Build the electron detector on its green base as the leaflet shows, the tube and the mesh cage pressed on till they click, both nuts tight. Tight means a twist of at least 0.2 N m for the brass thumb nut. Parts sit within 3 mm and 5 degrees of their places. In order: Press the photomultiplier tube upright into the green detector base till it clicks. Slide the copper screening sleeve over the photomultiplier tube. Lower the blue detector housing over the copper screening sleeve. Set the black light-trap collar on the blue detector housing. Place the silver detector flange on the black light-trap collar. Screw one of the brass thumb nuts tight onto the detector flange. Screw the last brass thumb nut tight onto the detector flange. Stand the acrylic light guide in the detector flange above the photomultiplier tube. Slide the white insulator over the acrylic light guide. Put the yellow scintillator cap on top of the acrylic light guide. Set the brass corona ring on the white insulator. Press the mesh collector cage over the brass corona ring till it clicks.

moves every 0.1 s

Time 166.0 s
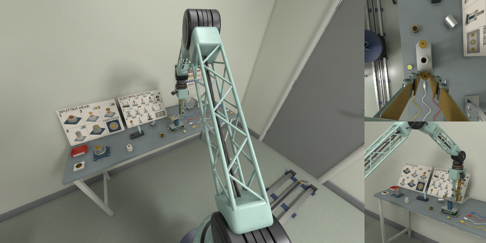C538 R497652485500600500463500593033e515501389

R500500500500459500500
R500500500500459500500
R500500500500459500500
R500500500500458500500
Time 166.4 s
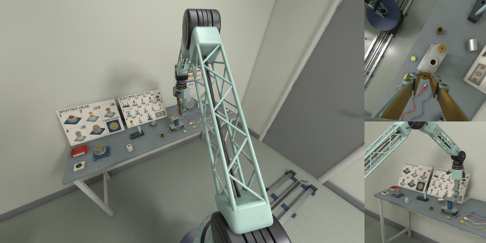C538 R497652485500600500417500555033e515501389

R500500500500459500500
R500500500500459500500
R500500500500459500500
R500500500500459500500
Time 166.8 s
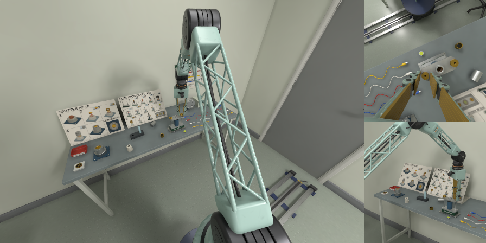C538 R497652485500600500400500498033e515501389

R500500500500459500500
R500500500500458500500
R500500500499458500500
R500500500500459500500
